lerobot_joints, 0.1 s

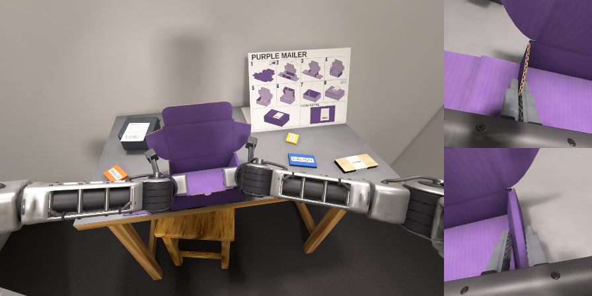R joints 46 35 -77 105 10 -69 76, 508 -118 818, 70 3 -72, 2 -100 -2, 21. L joints 67 28 -104 99 17 -69 97, 511 87 805, 69 1 -72, 2 -100 0, 3. Torso joints 421. Base. Camera 121 -12 1299, 72 -11 -69, -15 -99 0
{"right_j1.pos": 45.6, "right_j2.pos": 35.5, "right_j3.pos": -76.6, "right_j4.pos": 104.9, "right_j5.pos": 10.0, "right_j6.pos": -69.3, "right_j7.pos": 75.5, "right_grip.pos": 19, "left_j1.pos": 66.8, "left_j2.pos": 27.6, "left_j3.pos": -104.3, "left_j4.pos": 99.3, "left_j5.pos": 17.1, "left_j6.pos": -69.0, "left_j7.pos": 97.4, "left_grip.pos": 2, "t1.pos": 421.0, "forward.pos": 0.0, "left.pos": 0.0, "turn_left.pos": 0.0}

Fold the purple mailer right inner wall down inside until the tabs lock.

{"right_j1.pos": 45.9, "right_j2.pos": 35.2, "right_j3.pos": -76.6, "right_j4.pos": 104.4, "right_j5.pos": 10.1, "right_j6.pos": -70.5, "right_j7.pos": 75.2, "right_grip.pos": 0, "left_j1.pos": 66.6, "left_j2.pos": 27.9, "left_j3.pos": -104.6, "left_j4.pos": 99.3, "left_j5.pos": 16.8, "left_j6.pos": -68.5, "left_j7.pos": 97.4, "left_grip.pos": 0, "t1.pos": 420.6, "forward.pos": -0.2, "left.pos": 0.0, "turn_left.pos": 0.0}
